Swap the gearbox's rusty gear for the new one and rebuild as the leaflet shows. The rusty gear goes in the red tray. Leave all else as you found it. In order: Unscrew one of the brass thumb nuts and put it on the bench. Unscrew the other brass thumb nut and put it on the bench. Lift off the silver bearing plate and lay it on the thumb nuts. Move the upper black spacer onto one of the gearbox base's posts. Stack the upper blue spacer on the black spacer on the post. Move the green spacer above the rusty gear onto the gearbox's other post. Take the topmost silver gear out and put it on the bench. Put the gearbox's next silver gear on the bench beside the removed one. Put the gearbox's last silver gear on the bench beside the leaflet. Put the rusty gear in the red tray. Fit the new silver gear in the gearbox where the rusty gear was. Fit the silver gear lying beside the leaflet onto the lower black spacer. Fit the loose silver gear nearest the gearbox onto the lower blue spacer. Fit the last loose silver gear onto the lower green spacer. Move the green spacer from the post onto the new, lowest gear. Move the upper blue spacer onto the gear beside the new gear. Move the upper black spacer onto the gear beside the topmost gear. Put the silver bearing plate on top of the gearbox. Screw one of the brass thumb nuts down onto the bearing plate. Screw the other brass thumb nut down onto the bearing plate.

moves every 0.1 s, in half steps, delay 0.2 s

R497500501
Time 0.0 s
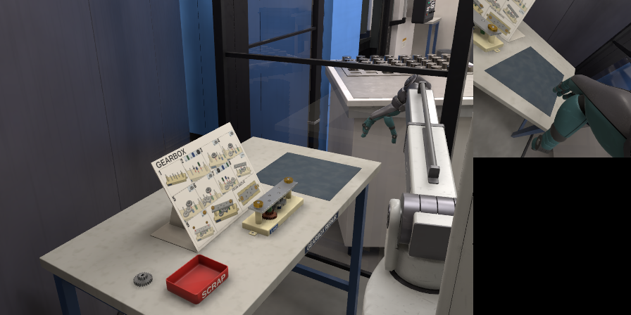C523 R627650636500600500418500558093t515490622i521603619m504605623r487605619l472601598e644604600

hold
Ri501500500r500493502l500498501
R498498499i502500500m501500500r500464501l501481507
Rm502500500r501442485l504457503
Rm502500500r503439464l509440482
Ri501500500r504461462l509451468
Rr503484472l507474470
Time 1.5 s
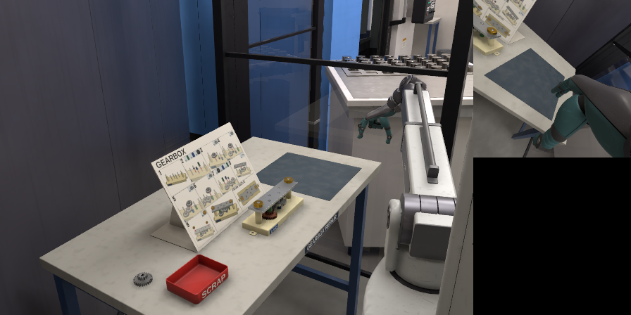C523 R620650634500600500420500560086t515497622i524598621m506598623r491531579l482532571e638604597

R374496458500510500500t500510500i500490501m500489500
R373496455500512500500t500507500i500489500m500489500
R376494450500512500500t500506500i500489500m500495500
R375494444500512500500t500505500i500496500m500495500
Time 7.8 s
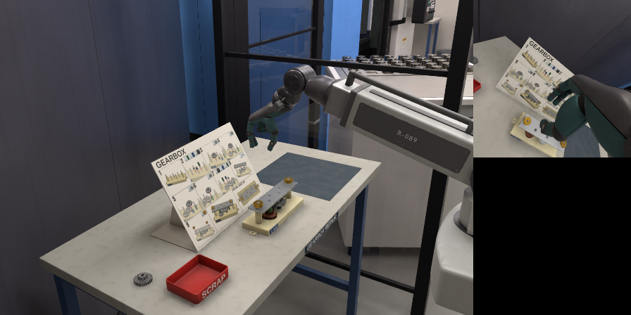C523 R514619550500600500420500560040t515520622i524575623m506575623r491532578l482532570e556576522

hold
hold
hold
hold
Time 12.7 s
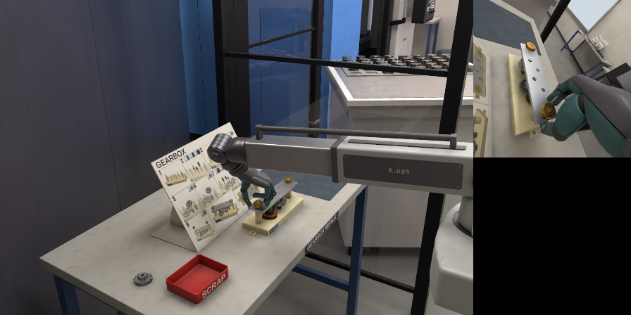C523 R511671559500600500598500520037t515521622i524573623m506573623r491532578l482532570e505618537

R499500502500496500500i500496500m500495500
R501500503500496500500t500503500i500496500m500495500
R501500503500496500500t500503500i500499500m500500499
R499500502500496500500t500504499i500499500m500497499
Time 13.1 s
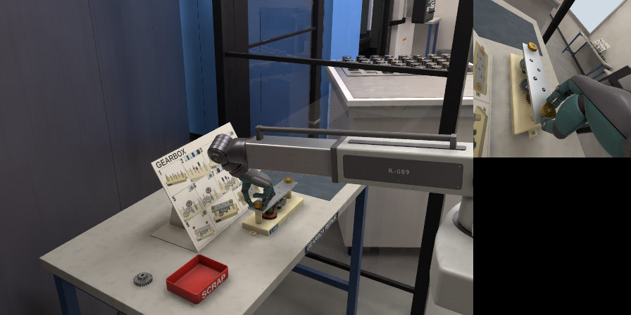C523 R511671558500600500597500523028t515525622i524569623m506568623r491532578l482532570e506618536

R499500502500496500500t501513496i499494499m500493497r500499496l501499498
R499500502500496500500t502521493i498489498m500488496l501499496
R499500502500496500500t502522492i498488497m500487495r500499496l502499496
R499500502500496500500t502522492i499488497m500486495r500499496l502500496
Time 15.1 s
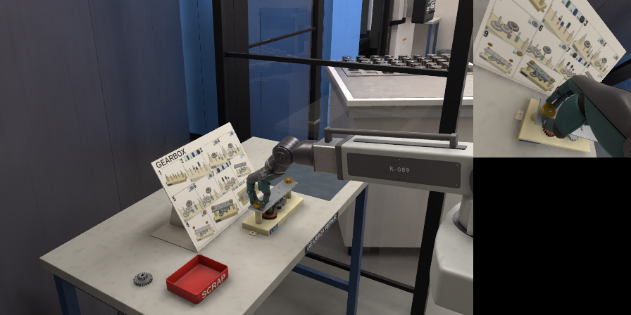C523 R511671559502600500428501570024t516528621i523567623m505566623r492529564l483531556e550617525

R500500500497392501500
R500500500497388501500
R500500500496388500500
R500500500496388500500
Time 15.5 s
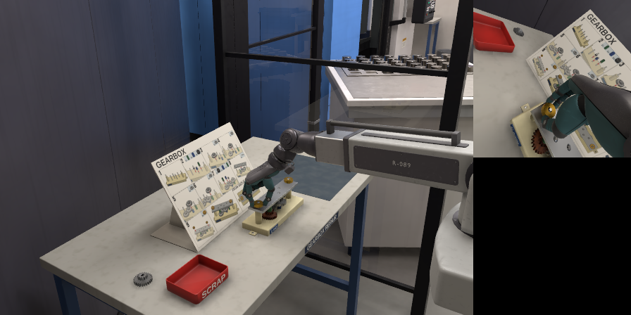C523 R511671559501600502400501500024t516528621i523567623m505566623r492529564l483531556e556617541

R500500500496388500500
R500500500496386500500
R500500500497388498500
R500500500499388497500
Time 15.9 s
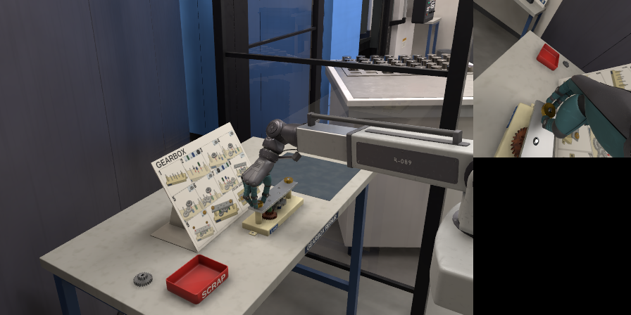C523 R511671559499600501432501427024t516527621i523567623m505566623r492529564l483531556e546618560

R500500500499406497500
R500500500498432499500t500522492r500500498
R500500500498462499500
Ri499489497m500488496
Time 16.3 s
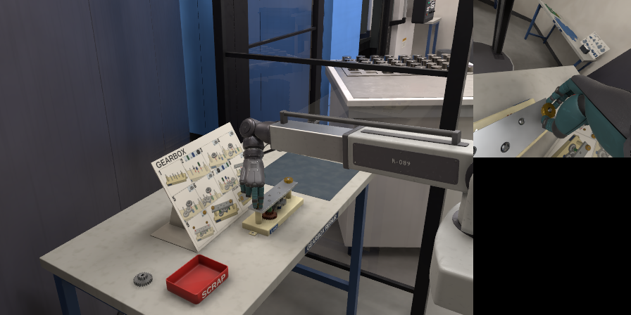C523 R511671559500600501499501400024t516527622i523567623m505566623r492529564l483531556e526618568

Rt500516495i500493498m501492497
hold
Rt500515495
Rt500507498i499497500m500496499r500500499
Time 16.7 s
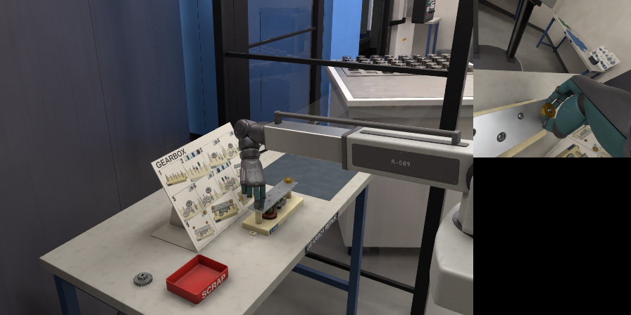C523 R511671558500600500510500401024t515527622i524567623m506566623r492529564l483531556e522618568

R502500501500502500500t500501500i499500500m499500500r500500501
R501500503500504500500t500499500i499501500r499500500
R501500503500506500500i500501500m499501500r500500499
R499500502500520500500i500501500m500501500r500500499
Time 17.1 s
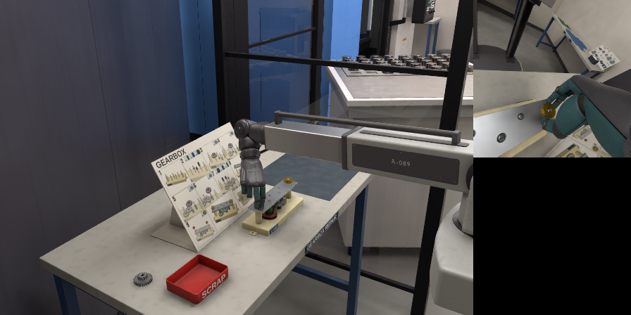C523 R511671558500600500509500400027t515525622i524567623m506567623r492528564l483531556e522618568

R500500500500544500500t500499500i500502500m500502500
R502500501500572500500t501495500i500505500m500506500r500500502l500500502
R502500501500596500500r499501505l500500508
R500500500499610502500t500497500m501504500r499501506l500499508
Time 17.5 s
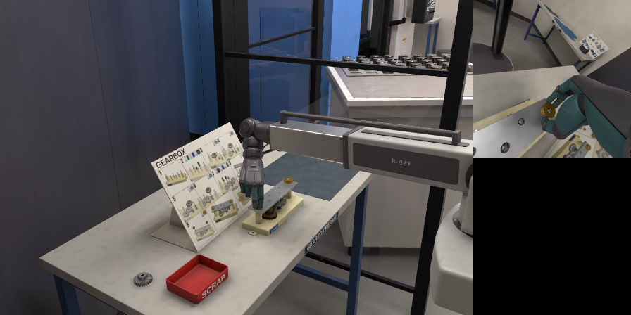C523 R511671558500600500486500401030t515524622i524570623m505569623r492528564l483531556e526618569

R500500500499614502500t499500500l500500505
R502498501502616501500r500502505l500500505
R502498501502616501500t500501500r500502505l500500505
R500500500502614501500r500501503
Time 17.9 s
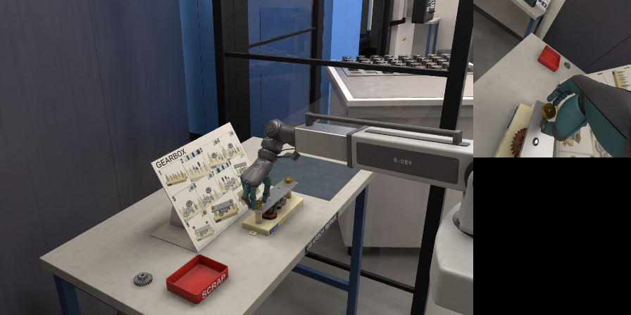C523 R511671558501600499420501440038t515521622i524574623m506574623r491529571l482531563e544618562

R499500502502614501500r500501503l500501502
R500500500502612501500l500501502
R500498500503608502500r500500502
R498498499504604500500l500501503
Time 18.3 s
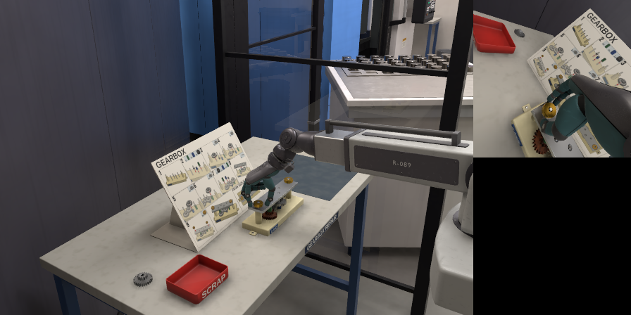C523 R511671559501600499402502520038t515521622i524574623m506574623r492531577l482531568e555618543

R497498501503604499500
R497500501503606499500
R498500503503610499500
R498500503504614498500
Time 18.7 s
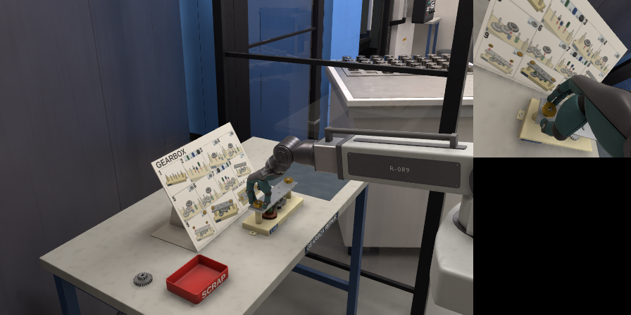C523 R511671558500600498443502582038t515521622i524574623m506574623r492531578l482532570e551617525

R498498503504616498500
R497498501502614497500
R499498502499614497500
R499500502499614497500
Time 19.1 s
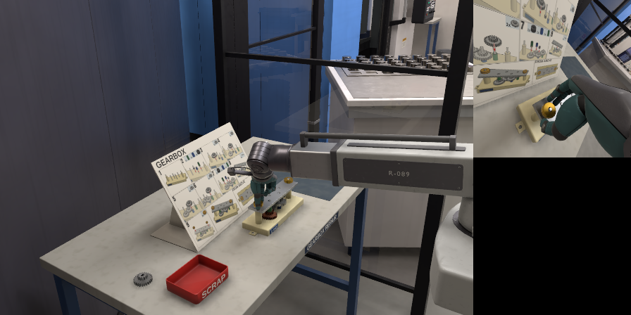C523 R511671559499600500522501598038t515521622i524574623m506574623r492531578l482532571e533618519

R499500502499616497500
R498498503500604496500
R498498503498580496500
R499498502497552498500
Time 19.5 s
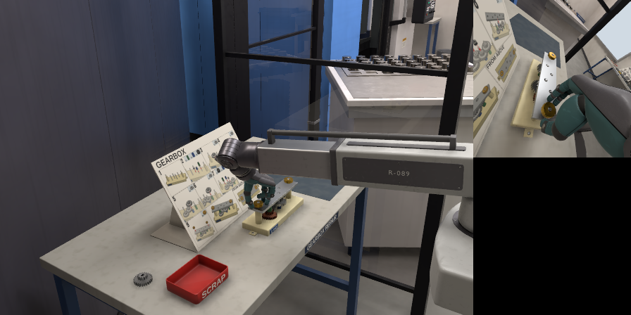C523 R511671558498600501587501550038t515521622i524574623m506574623r492531578l482532571e513618527

R499498502498524499500
hold
hold
Rt500501500i500498500m500497499
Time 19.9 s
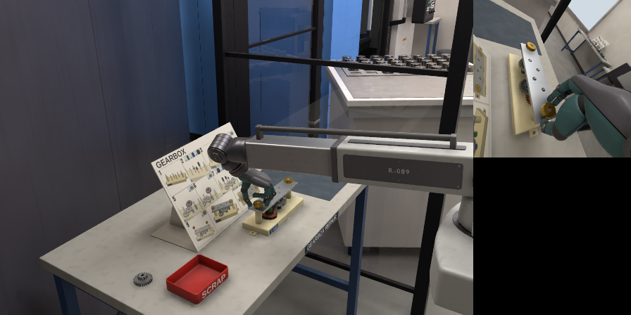C523 R511671558499600500598501520038t515521622i524574623m506574623r492531578l482532571e506618536

R502500501498498499500t500504500i500495500m500494499
R502500501500496500500t500505500i500494500
R501500503500496500500i500494500m500495500
R499500502500496500500t500504500i500494500m500496500
R499500502500492500500t500499500i500499500m500496500
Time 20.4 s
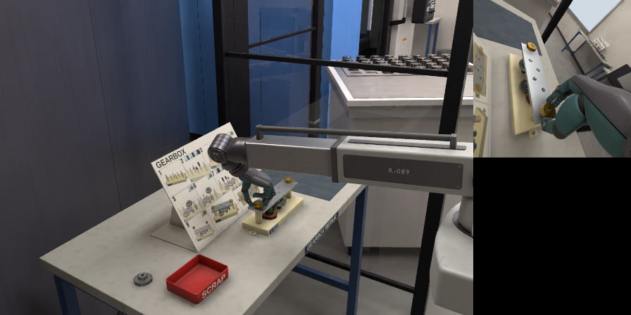C523 R511671558500600500598500522029t515525622i524569623m506569622r492531578l482532571e506618536

R499500502500472500500t500505499i499496499m500498499r500500499l501500499
R499500502500448500500t501512496i499492498m500495498r500499496l501500497
R500500500500420500500t502519494i499489498m500492497l502499496
R500500500500398500500t502517495r500499496l502499496
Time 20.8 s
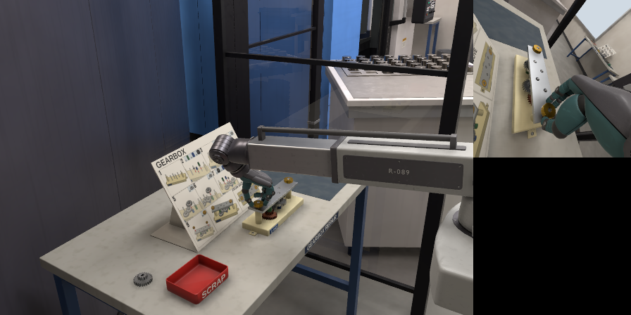C523 R511671559500600500593500536027t515526622i524567623m506567623r492531578l482532570e507618534

R500500500502388501500t501517495i498489498m500491497r500499496l502499496
R499500502501386503500r500499496l501499496
R499500502501386503500r500499496l501499496
R499500502501386503500r500499496l501500496
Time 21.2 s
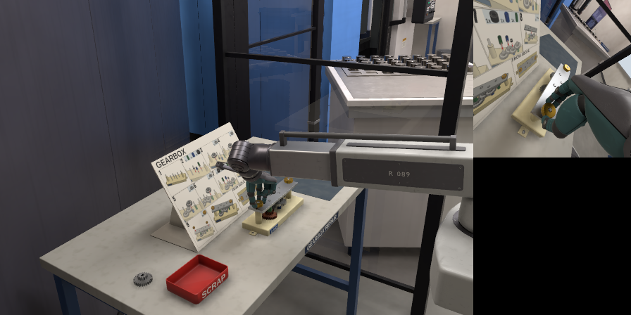C523 R511671558500600499545500589025t515527621i524567623m506567623r492530574l483530565e520618522

R500500500501386503500r500499496
R500500500501386503500r500499496l500500498
R500500500501390503500t502517495r500499496l500500498
R502500501499394502500
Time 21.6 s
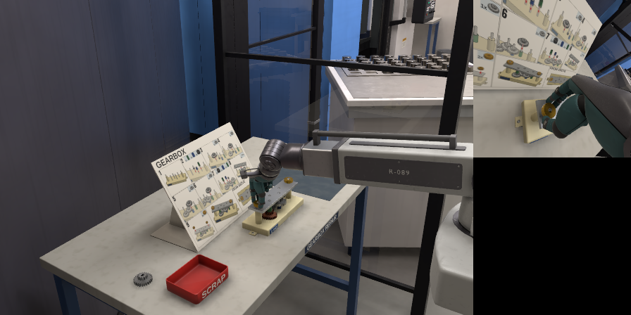C523 R511671558501600499464501593024t515527622i524567623m506567623r492529569l484530560e542617520

R501500503499394502500r500500496l500501499
R499500502499394502500
R499500502498390503500
R499500502496388502500
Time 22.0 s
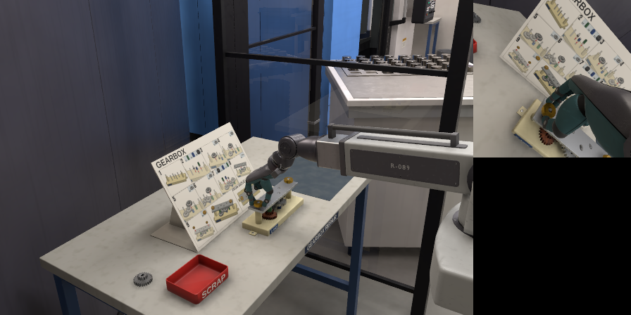C523 R511671559502600501409501541025t515527622i524567623m506567623r492528566l483530557e554617531

R499500502497386501500t503517494r500501498l501500500
R499500502497384501500
R499500502496384500500
R499498502496386500500
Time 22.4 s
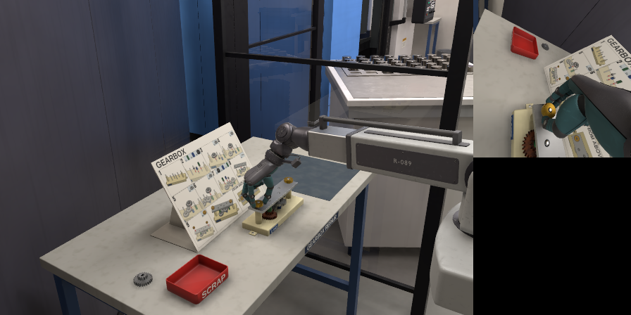C523 R511671559500600502408501461025t515527622i524567623m506567623r492529565l483531557e552617551

R500498500498386499500
R500500500498386499500
R499498502497404498500
R499498502498430496500
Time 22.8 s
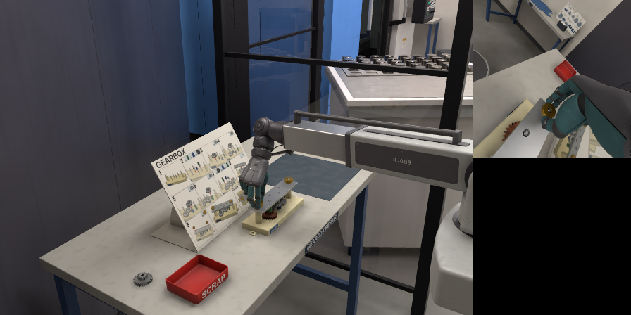C523 R511671559499600502467501406025t516527622i524566623m506566623r493529564l483531557e536618566

R502500501499460497500
Rt500517495r499500498
hold
hold
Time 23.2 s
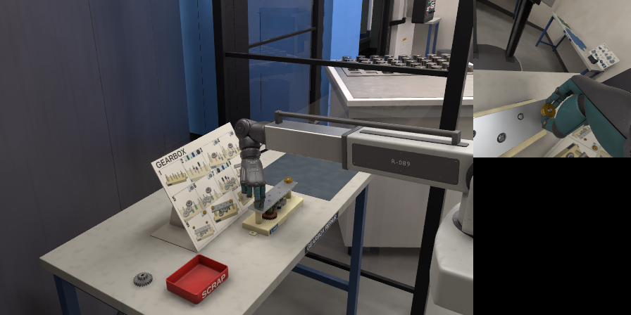C523 R511671559500600501510501401025t516527622i524567623m507566623r493529564l483531557e522618568

Rt501511497i499493499m500495498r500500499
R499500502500502500500t501503500i500499500m500499500r501500500
R499500502500504500500t501500500i500501500m500501500r501500500
R500500500500508500500t500499500r499500500
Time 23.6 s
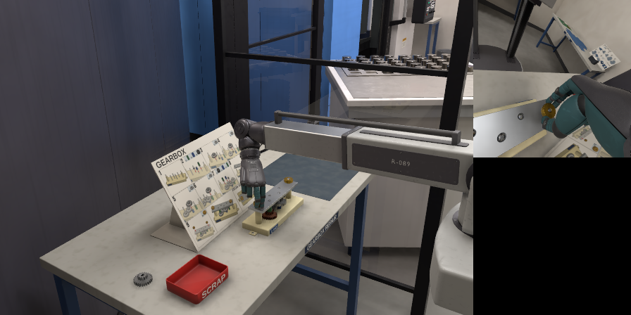C523 R511671559500600500510500400025t515527622i524567623m507567623r492529564l483531556e522618568

R500500500500528500500i500501500m500501500r499500500
R501500503500552500500t500499500i500501500
R501500503500580500500t501497500i500505500m500504500
R502500501499602502500t500495499i500511499m500505499r500500503l500500502
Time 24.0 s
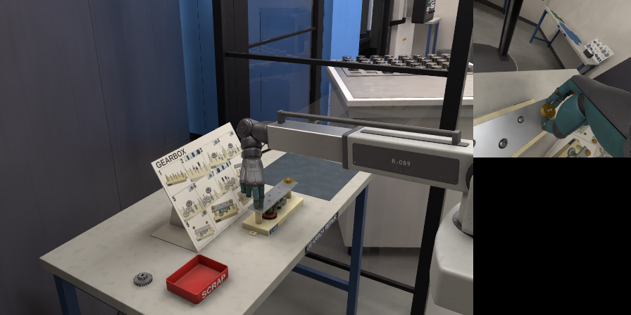C523 R511671558500600501495501400029t515525622i524568624m507568623r492529565l483531557e524618569

R500500500499612502500t500497500i500506499m500504500r499501506l499500508
R500498500499614502500i500501499l499500506
R500498500502614501500t500501500l499501509
R502500501502614501500r500501503
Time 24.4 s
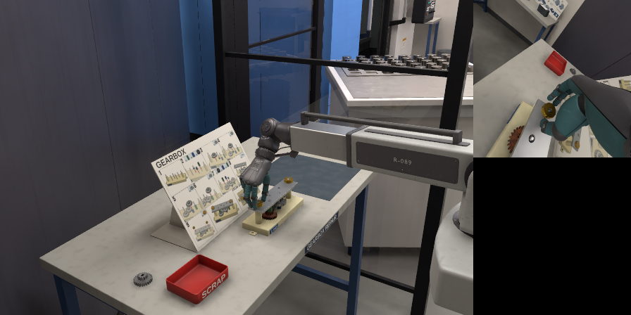C523 R511671559501600500429501429039t515521622i524576623m507573623r492529569l483530561e541618564

R502500501502614501500r500501503l500501506
R500500500502614501500r500501503
R500498500503612502500r500501503
R498498499503606502500r500501503l501501502
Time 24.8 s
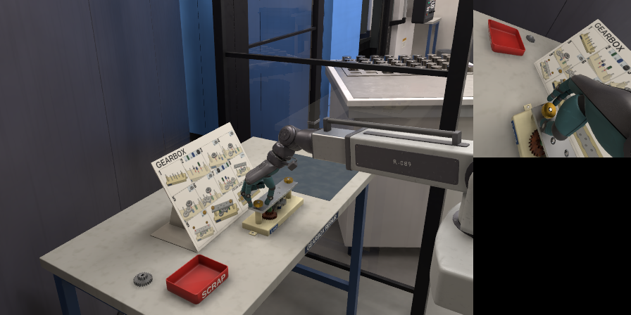C523 R511671559501600499400501505037t515522622i524574623m507574623r492531575l482531568e554617546

R498500499503604499500
R497500501503604499500
R497500501503606499500
R499500502504610498500
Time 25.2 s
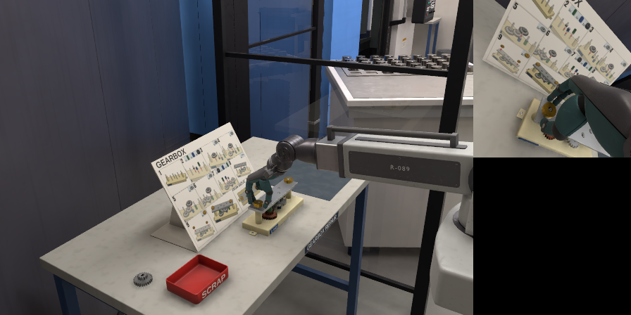C523 R511671558500600498433502574037t515522622i524574623m507573623r492532578l482532570e553617528

R498498503502614497500
R498498503502614497500
R499500502502616497500
R497500501502616497500
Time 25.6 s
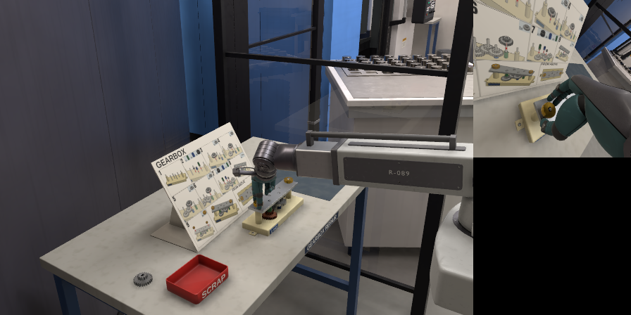C523 R511671558499600499507501600037t515522622i524574623m507573623r492532578l482532570e537617519

R496498502499614497500
R498498503499614497500
R499498502498598496500
R499498502498572496500
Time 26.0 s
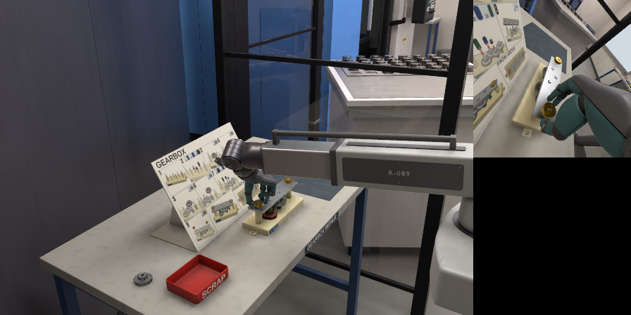C523 R511671558498600500579501561037t515522622i524574623m507573623r492532578l482532570e516618525

R501498503499542497500
R501500503498518499500
hold
hold
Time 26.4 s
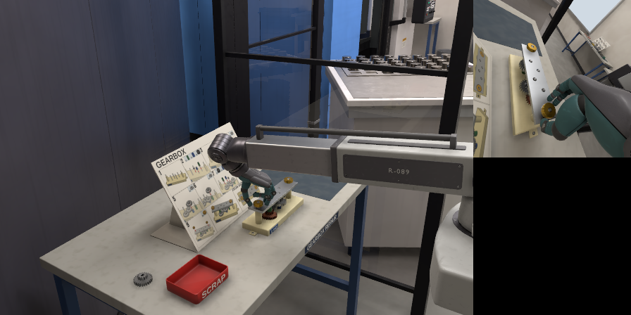C523 R511671559500600501598500520037t515522622i524574623m507573623r492532578l482532570e506618536

R500500500498498499500t500501500i500499500m500497500
R500500500500496500500t500504500i500496500m500495500
R499500502500496500500m500495500
R501498503500496500500t499504500i500496500m500495500
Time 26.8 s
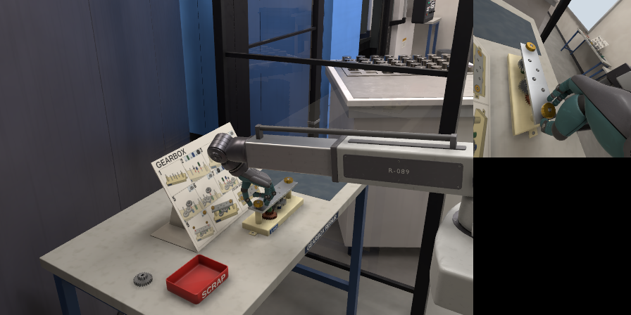C523 R511671558500600500598500520036t515522622i524573623m507572623r492532578l482532570e506618537

R501498503500496500500t499503500i500496500m500494500
R502500501500492500500t500501500i500496500m500500499
R499500502500472500500t500499500i500496500
R499500502500448500500t500504499i499499500m500496499
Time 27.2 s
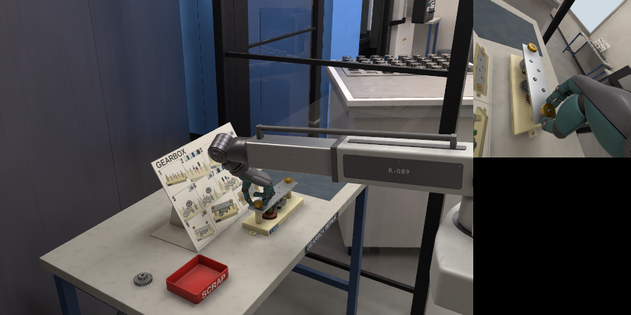C523 R511670559500600500597500523028t515525622i524569623m507568624r492532578l482532570e506618536

R500500500500420500500t501511497i499496499m500491498r500499497l501500498
R500500500500398500500t501517495i499492498m499488497r500499496l501499496
R500500500502388501500t501518495i499491498r500499496l502499496
R500500500502386501500r500499496l502499496
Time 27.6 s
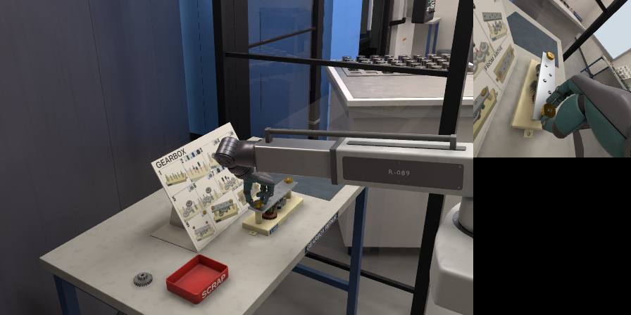C523 R511671559500600499577500563026t516527622i524568623m507567623r492531577l482532569e511618528

R500500500501386503500r500499496l502500496
R500500500501386503500m500489496r500499496l501499496
R500500500501386503500t499517494i499491498r500499496l501499496
R500500500501386503500r500499496l500500497
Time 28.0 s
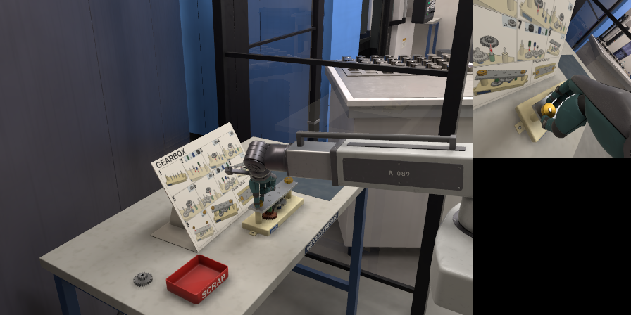C523 R511671559501600499506501600024t516527622i524567623m506566623r492530572l484531563e531617519

R500500500501390503500t499516495r500499496
R502500501499394502500r500499496l500500498
R501500503499394502500r500499496l500501498
R501500503498392503500
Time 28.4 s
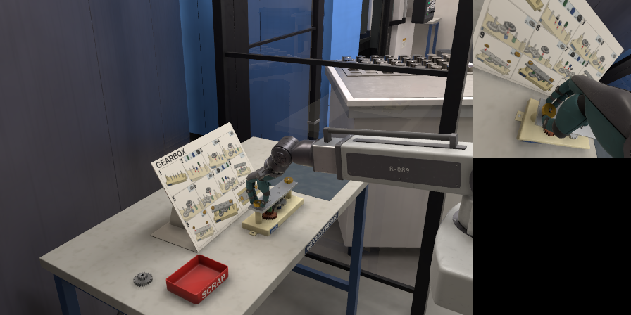C523 R511671558501600500431501572024t515528622i524567623m506567623r492529568l483530559e550617524

R499500502498390503500r500500497l500501499
R499500502496388502500
R499498502497386501500
R499498502497386501500i499492498r499501498l501500500
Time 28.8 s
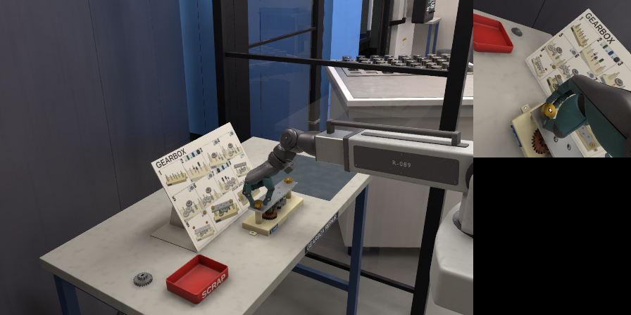C523 R511671558501600501400501502024t515527622i524567623m506566623r492528565l483531557e555617541

R499498502497384501500
R499498502497384501500
R499498502498384499500
R499498502497386498500
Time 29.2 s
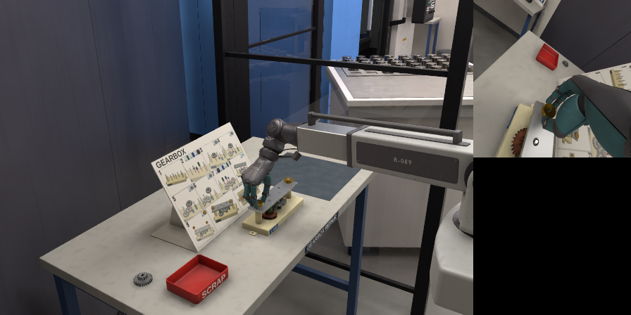C523 R511670558500600502431501427024t515527622i524566623m506566623r492529564l483531556e546617560

R499498502497404498500
R499498502497430498500
R499498502499460497500
hold
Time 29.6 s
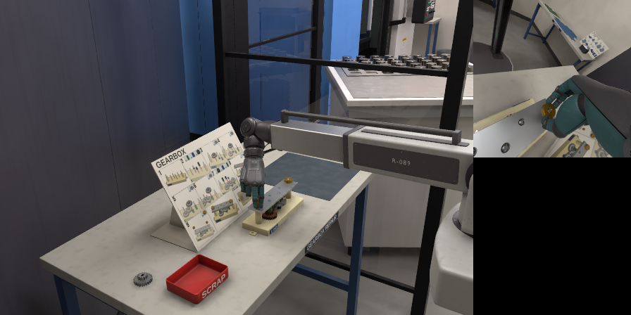C523 R511670559499600501499501400024t515527622i524567623m506566623r492529564l483531556e527618568

hold
Rt500515495i499493499m500490496
R499498502498502499500t500507498i500497499m500495498r500500499
R500498500500504500500t500499500i500500499m500501500r500500501l500500501
R500500500500508500500i500501500r499500500l499500500
